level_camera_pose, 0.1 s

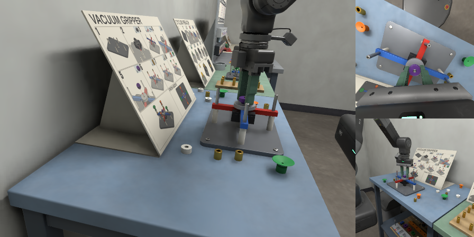R 179 169 602, 0 100 0, 25 0 -97, 29. Camera 257, 2 36 93, 100 -5 0
R545542401500600500525500403029

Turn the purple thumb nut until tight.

R545542400500600500525500403043
